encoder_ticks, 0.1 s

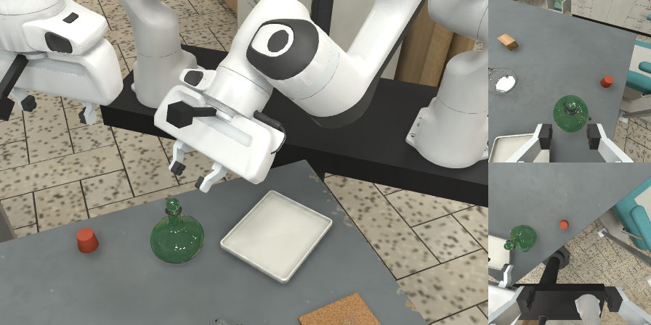R joints 9 2 5 112 0 66 14, 610 -226 238, 0 0 -100, 0 -100 0, 80. L joints 28 16 7 117 -103 10 109, 575 -51 136, 70 -29 -65, -38 -92 0, 40. Camera 1066 188 643, -71 -23 -67, -31 95 0
2152,2071,2101,3323,2046,2799,2206,80,2365,2232,2123,3378,878,2166,3292,40

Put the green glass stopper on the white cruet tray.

2152,2070,2101,3323,2046,2799,2206,80,2364,2236,2124,3374,865,2163,3304,40
